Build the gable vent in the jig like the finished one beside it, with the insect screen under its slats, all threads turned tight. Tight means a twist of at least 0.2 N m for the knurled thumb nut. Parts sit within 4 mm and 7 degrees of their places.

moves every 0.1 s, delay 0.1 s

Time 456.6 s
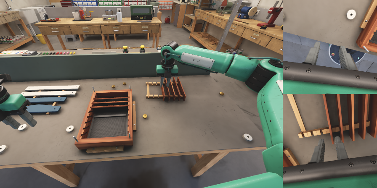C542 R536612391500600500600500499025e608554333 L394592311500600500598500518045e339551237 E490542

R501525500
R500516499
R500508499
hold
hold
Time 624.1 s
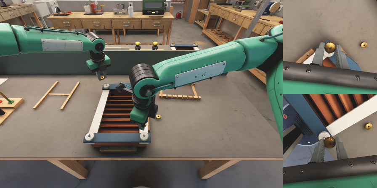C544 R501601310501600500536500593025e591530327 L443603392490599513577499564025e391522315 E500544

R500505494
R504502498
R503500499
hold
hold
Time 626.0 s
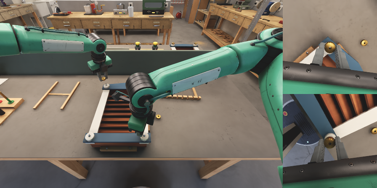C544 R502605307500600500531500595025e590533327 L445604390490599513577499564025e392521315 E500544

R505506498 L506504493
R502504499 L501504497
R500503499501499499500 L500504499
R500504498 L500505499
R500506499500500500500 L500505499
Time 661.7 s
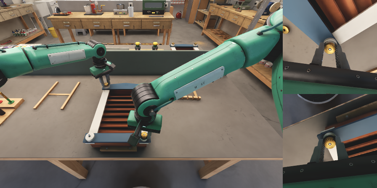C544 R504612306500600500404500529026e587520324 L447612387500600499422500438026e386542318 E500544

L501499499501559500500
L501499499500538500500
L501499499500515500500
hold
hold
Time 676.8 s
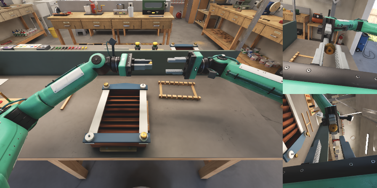C544 R528565363400500501500400500044e644565292 L511562362600500499499500400024e384591311 E500544

hold
hold
L500500499
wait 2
L499499499
hold
R496498498
R479494495
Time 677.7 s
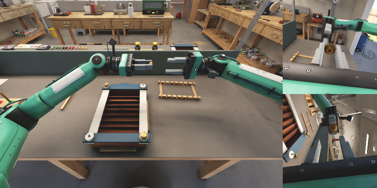C544 R528565363400500501500400500044e644565292 L511562362600500499499500400024e384591312 E500544

R461490491e486495519
R457491492e483495522
R465495496e483499520
R477499499e486502515
R486499499e491500510
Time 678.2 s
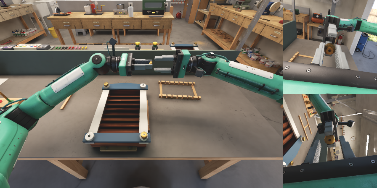C544 R513562361400500500500400500044e638563300 L511562362600500499499500400024e385591312 E500544

R493500498
hold
hold
hold
R500499499
hold
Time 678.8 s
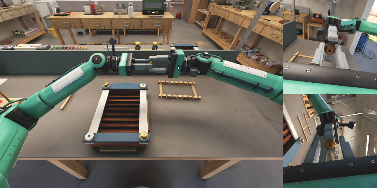C544 R509562361400500500500400500044e636563302 L511562362600500499499500400024e384591312 E500544

R500499499500500500460
R499499499500500500460
R499499499500500500464
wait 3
L500500499500500500520
hold
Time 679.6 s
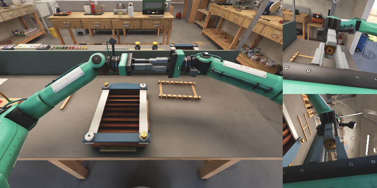C544 R509562361400500500500400500024e636563302 L511562362600500499499500400024e384591312 E500544

hold
hold
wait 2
L490499498e494498496
L471499499e483499487
L457500499500500503500e473493482
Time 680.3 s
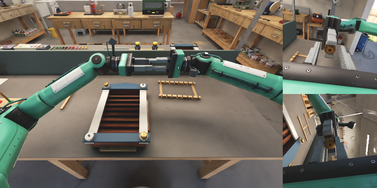C544 R509562361400500500500400500024e635563302 L510562362600500499499500400044e383591311 E500544

R499499498 L453501499500500509500e470483483
L455502499501500518500
L458506499501500527500
L458507499501500532500
L457507500500500533500
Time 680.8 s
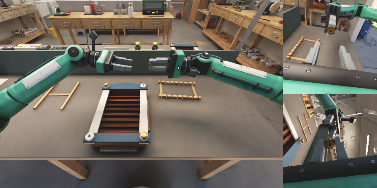C544 R509562361400500500500400500024e636563302 L487564362597524500499500400044e368578303 E500544

L455507500500500534500e492454499
L455507499500500534500e497457501
L454505499501500534500e500462501
L454505499500501534500
L453504499500501534500
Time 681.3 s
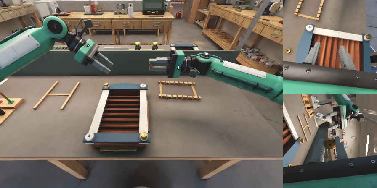C544 R509562361400500500500400500024e636563302 L464568362567575500500500400044e363556301 E500544

L453504499500501534500
L453503499501500534500e508475505
L453502499501500534500e508475504
L462500499500500527500
L481499499500501514500
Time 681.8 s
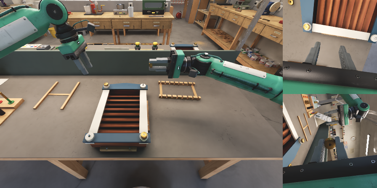C544 R509562361400500500500400500024e636563302 L438570362512599500500500400044e366542302 E500544

L496500499500501504500
hold
hold
hold
R505506496509491495500 L511510511500487500500
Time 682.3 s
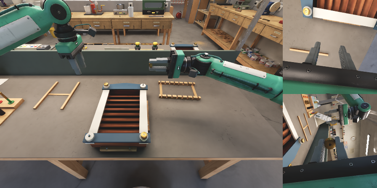C544 R509562361400500500500400500024e636563302 L433570362500600500500500400044e367540303 E500544

R509513494518482490500 L521520524500473500500
R512518496522478487500 L526525531500467500500
R512519495521478487500 L525524531500467500500
R513517494522478487500 L524523528500467500500e528506523
R513517493522478487500 L524523528501467500500e529505522
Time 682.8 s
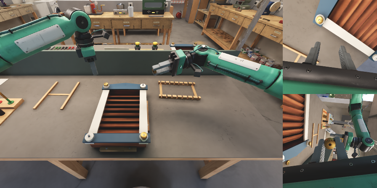C544 R514570358406522473488406467024e631560307 L444581375500600499546499411044e376542311 E500544

R513517495522478486500 L525523528501467500500e530507521
R514518496522479486500 L524524529501467500500e532508521
R514517497521479487500 L524523530501467500500e534509520
R515517497521478487500 L524523529500467499500e535511519
R515517498521478487500 L525523529501467499500e538511519
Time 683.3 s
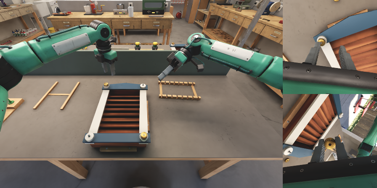C544 R521579357430556456489431429024e624552313 L457594391500600500588500453044e392545322 E500544

R515517499522478487500 L524523529501467500500e540510517
R515517500522479487500 L524523529501467500500
R515516501522478487500 L524523529501467500500
R515515501522478486500 L525523530501467500500
R515515502522478486500 L522522527501469500500
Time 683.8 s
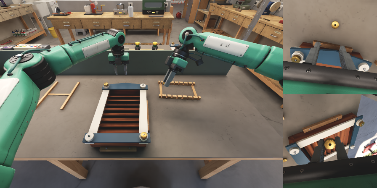C544 R529589357464586463511464407024e619545316 L469607407500600499599500511044e412551331 E500544

R515514503522479487500e498486499 L514513517501481499500
R515514502521479487500 L505504505501493499500
R513513503522478487500
R512512503520479488500
R508507502513487492500
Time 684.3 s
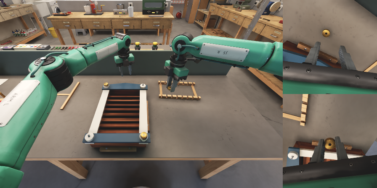C544 R537597359495600493543496410024e618539315 L474612413500600500594500534044e425555333 E500544

hold
hold
hold
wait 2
L499498499
hold
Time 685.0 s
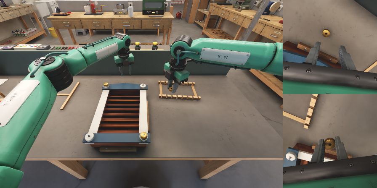C544 R538598360500600500549500413024e619538314 L474612413500600500594500534044e425555333 E500544

L499498499
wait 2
L494522498
L489543498
L489552499500499501500e503526500
L494543499e507520500
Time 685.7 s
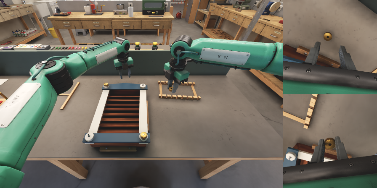C544 R538598360500600500549500413024e619538315 L472620413500600500594500534044e423560333 E500544

L499528498500500500500
L500514498
hold
hold
L499499498
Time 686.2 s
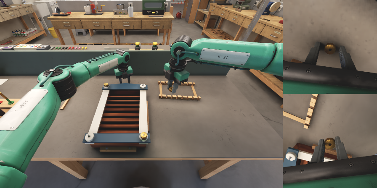C544 R538599360500600500549500413024e619538314 L471634413500600500594500534044e424566333 E500544

hold
hold
L499499499500500500460
L499499499500500500460
L500499499500500500468
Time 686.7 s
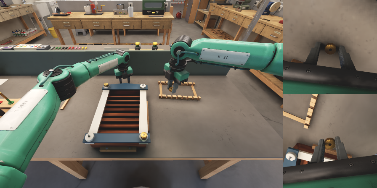C544 R538599360500600500549500413024e619538314 L471634413500600500594500534032e424566333 E500544

hold
hold
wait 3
L499496498
L499480498
L499461497
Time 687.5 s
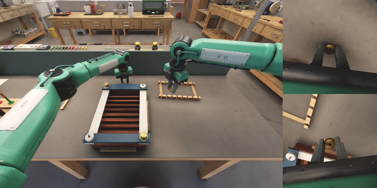C544 R538599360500600500549500413024e619538314 L471634413500600500594500534025e424566333 E500544

L498445490500498500500
R498499500500498500500e499501501 L495441480500496500500e477469496
R488499509500487500500 L489445464500494500500
R477500518500474499500 L485455451499492500500
R470500523500468499500 L482470445499489499500
